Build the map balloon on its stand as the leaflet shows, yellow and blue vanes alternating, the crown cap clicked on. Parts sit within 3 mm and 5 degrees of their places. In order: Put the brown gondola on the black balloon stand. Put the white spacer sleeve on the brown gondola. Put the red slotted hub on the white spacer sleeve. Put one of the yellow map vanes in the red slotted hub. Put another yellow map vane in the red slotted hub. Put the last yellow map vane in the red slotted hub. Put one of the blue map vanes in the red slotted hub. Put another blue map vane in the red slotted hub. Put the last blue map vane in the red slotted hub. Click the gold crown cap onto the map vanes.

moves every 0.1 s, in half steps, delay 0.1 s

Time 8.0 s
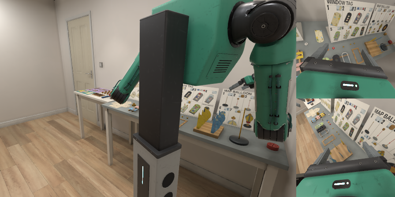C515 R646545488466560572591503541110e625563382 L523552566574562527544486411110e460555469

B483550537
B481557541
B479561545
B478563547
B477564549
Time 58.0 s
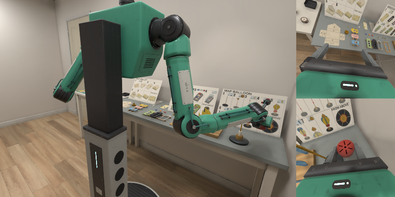C515 R667590446561558554566499425054e546568393 L397553584560561552573485433110e372555470

R427422511501486498500e465494464
R427422511500488500500e468494468
R431428511500488500500
R444440509502490501500
R457452507502492501500
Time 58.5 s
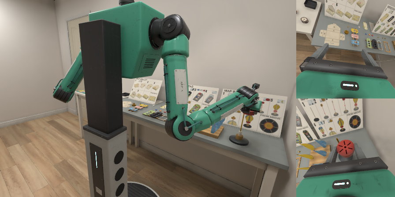C515 R649570449556557560573499432054e537567385 L397553584560561552573485433110e372555470

R469466505
R483480502500496500500
R493490501
hold
hold
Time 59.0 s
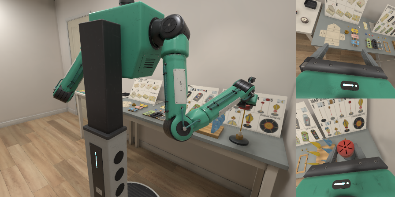C515 R643563450553557562576500435054e535566382 L397553584560561552573485433110e372555470

hold
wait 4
R511500513
R524502527
R534504538
R537504540
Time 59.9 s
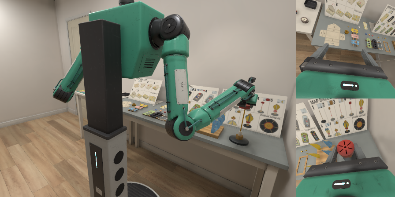C515 R646564454553557562576500435054e537567385 L397553584560561552573485433110e372555470

R531504534e529508542
R521504524e514512552
R509504512e502510540
R502506504
R498506499
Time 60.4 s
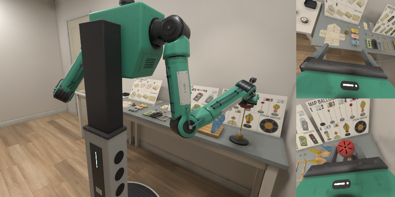C515 R652565461553557562576500435054e543569396 L397553584560561552573485433110e372555470

R499508497
R499508497
R499506497
R499504497
hold
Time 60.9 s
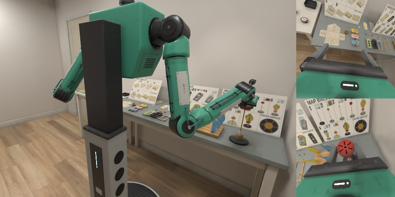C515 R652568461553557562576500435054e542569396 L397553584560561552573485433110e372555470

hold
hold
R499522497
R499548497
R500574500
R500588500e477502501
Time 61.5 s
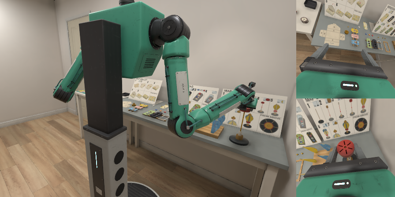C515 R652573461553557562576500435054e540570396 L397553584560561552573485433110e372555470

R499600497e478500499
R499600497e484500500
R499590497
R499572497
R499552497
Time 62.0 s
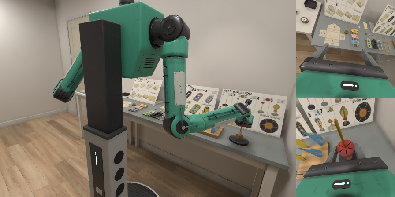C515 R652597461553557562576500435054e536570397 L397553584560561552573485433110e372555470

R498534499
R498516499
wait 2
R501500498
R501504498
R501508498
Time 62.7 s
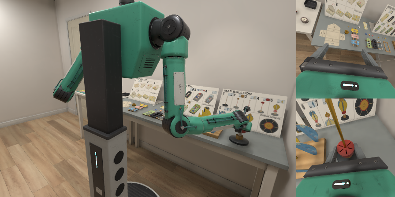C515 R652606461553557562576500435054e535570397 L397553584560561552573485433110e372555470

R501500498
hold
hold
hold
R498500499
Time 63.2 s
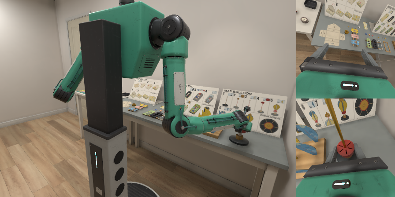C515 R652606461553557562576500435054e535570398 L397553584560561552573485433110e372555470

hold
R498500499500500500518
hold
hold
R501498498
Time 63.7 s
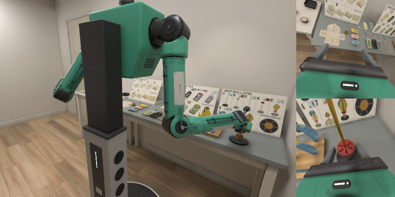C515 R652606461554557562576500435073e535570398 L397553584560561552573485433110e372555470

R499494495
R484480479
R469462466500496500496
R455446465496480502500
R450440474493458505495
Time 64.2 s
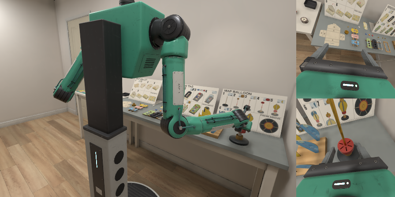C515 R649602457553558562576500436068e532569394 L397553584560561552573485433110e372555470

R456448493489436507500
R463458509486420508494
R467464513484412504500
R468464512483410502494
R466462511482410499500
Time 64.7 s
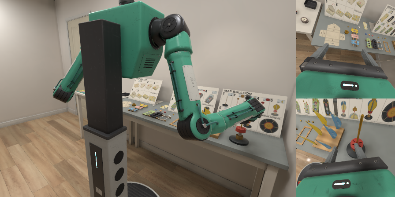C515 R638590456511567574599499486057e551559373 L397553584560561552573485433110e372555470

R466462508481412496495
R468462504482412495500
R471462502483412493494
R473464503485412489500
R472468505487412486494e596436522
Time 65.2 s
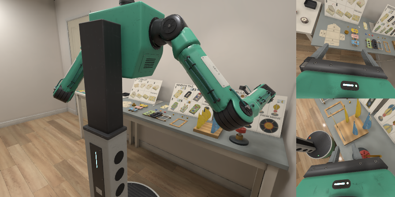C515 R630581458462578549579500561040e581544370 L397553584560561552573485433110e372555470

R469480510491412483500e596422518
R468492512492414482494e586426524
R468502512494414483500e572436532
R469504514498414483495e558454540
R470506515501414482500e546466540
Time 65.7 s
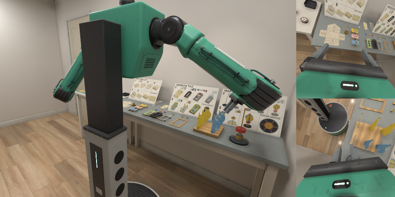C515 R622577461452588505511500599028e604527376 L397553584560561552573485433110e372555470

R471508518505414482497e535474539
R473508519507414483500e523486536
R475508520509414484500
R474508522512416486500
R474508525514416487500
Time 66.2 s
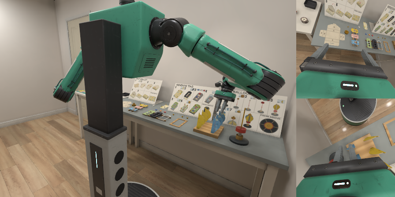C515 R615580466474594479437500578020e612521386 L397553584560561552573485433110e372555470

R473508526515416490500
R472508528517414494500
R471508530518414497500
R472508528517420498500
R481504517512450500500
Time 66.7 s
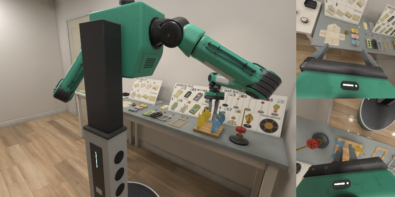C515 R608582473498598483400500510020e613522390 L397553584560561552573485433110e372555470

hold
hold
hold
hold
R487502511506466501500
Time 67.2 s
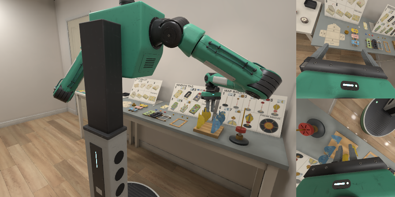C515 R606583475501599488401500488020e614522390 L397553584560561552573485433110e372555470

R473506524514430503500
R467508530516420504500
R469506526514426508500
R474504522511438509500
R479502516508452507500
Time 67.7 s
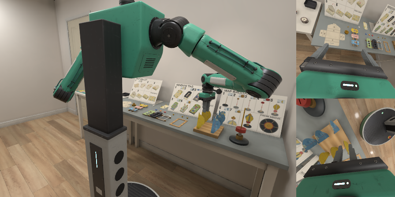C515 R600585481501600498420500440020e614521391 L397553584560561552573485433110e372555470

R485502510506468506500
R491500504503480502500
R495500501
R497498501502498501500
hold
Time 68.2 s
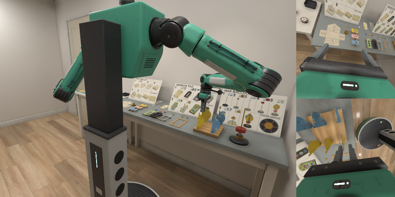C515 R597585484497600502439500421020e615521391 L397553584560561552573485433110e372555470

R501498498500500500500
R501502498
R505520507
R512540516
R510562515
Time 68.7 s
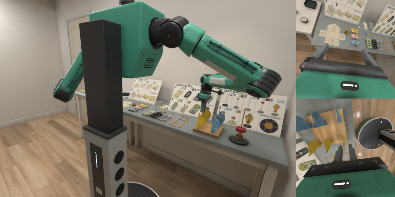C515 R597587484497600503439500420020e614521392 L397553584560561552573485433110e372555470

R504572509502500501500
R499566502
R496546500
R497522498
R498506499
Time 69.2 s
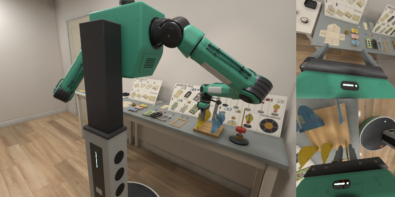C515 R598603487496600503439500421020e611528395 L397553584560561552573485433110e372555470

hold
R498498499500500500480
hold
hold
hold
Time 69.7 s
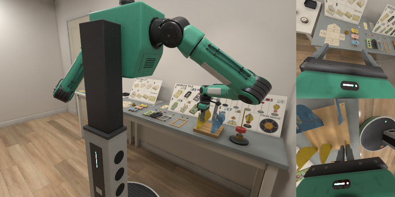C515 R598604487496600503439500420003e610529395 L397553584560561552573485433110e372555470

hold
hold
R503472499501506498500
R509444496501514498500
R520424489501542498500
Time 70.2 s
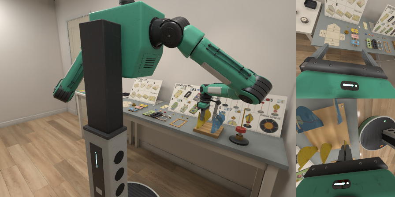C515 R598601487496600502437499422002e611528395 L397553584560561552573485433110e372555470

R531418483501572498500
R533416478498588499500
R537416475497592501500
R540420474497592501500
R544424472497592501500
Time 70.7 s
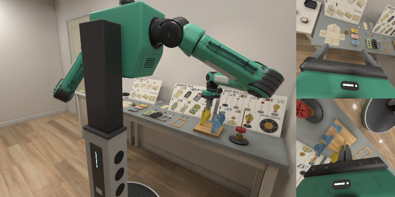C515 R607579482499600503402500480002e614520389 L397553584560561552573485433110e372555470

R548428468497592501500
R554432466497590501500
R558436464500592500500
R563440462500594500500
R565446459499592502500
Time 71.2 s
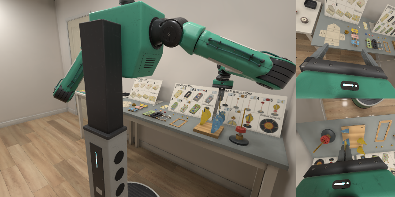C515 R621562474501600502420500560002e616510381 L397553584560561552573485433110e372555470

R567450460499590502500
R564454461497588501500
R560458463497582501500
R550466469500568500500
R540472474500554500500
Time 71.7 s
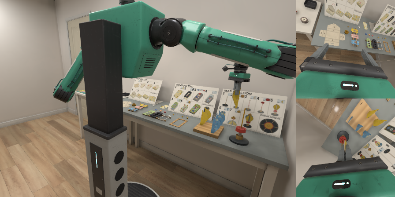C515 R639550464500600500486500599002e617500375 L397553584560561552573485433110e372555470

R524480482500536500500
R513486489500522500500
R505494496
R501496498
hold
